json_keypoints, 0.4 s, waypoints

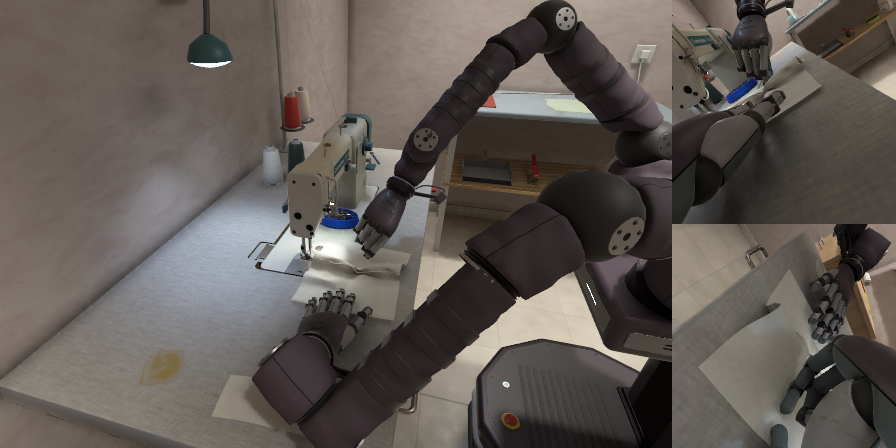R 634 81 758, 42 -2 -91, 6 100 0, 2, tips 17 29 121, 17 56 122, 7 35 79, -9 32 70, -22 32 63. L 630 357 710, -1 -31 -95, -11 94 -31, 32, tips 61 -118 83, 27 -159 110, 4 -171 116, -18 -161 111, -41 -136 96. Camera 510 797 1261, 23 -83 -51, -96 -27 0
{"right": {"points": [583.2, 83.4, 866.9, 633.3, 69.9, 758.2, 634.5, 91.6, 758.2], "thumb": [16.6, 28.8, 121.0], "index": [16.5, 55.9, 122.3], "middle": [7.0, 35.2, 79.4], "ring": [-9.1, 32.5, 70.2], "little": [-22.5, 31.7, 62.7]}, "left": {"points": [631.3, 394.6, 823.6, 627.0, 381.3, 701.7, 632.5, 332.4, 717.8], "thumb": [61.3, -118.3, 83.1], "index": [26.9, -159.1, 110.1], "middle": [4.3, -171.0, 115.8], "ring": [-18.1, -160.9, 110.6], "little": [-41.4, -135.8, 95.8]}}

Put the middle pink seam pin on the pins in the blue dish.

{"right": {"points": [591.0, 69.2, 864.6, 641.6, 56.6, 755.9, 641.9, 80.5, 755.9], "thumb": [16.6, 26.8, 122.1], "index": [16.3, 56.0, 122.7], "middle": [6.9, 35.2, 79.5], "ring": [-8.7, 32.3, 69.8], "little": [-22.4, 31.1, 62.6]}, "left": {"points": [631.5, 391.7, 817.7, 626.1, 376.7, 697.4, 630.2, 341.8, 707.1], "thumb": [61.5, -118.7, 83.4], "index": [27.0, -159.0, 110.3], "middle": [4.1, -152.1, 133.2], "ring": [-18.1, -160.6, 111.1], "little": [-41.4, -135.8, 95.7]}}
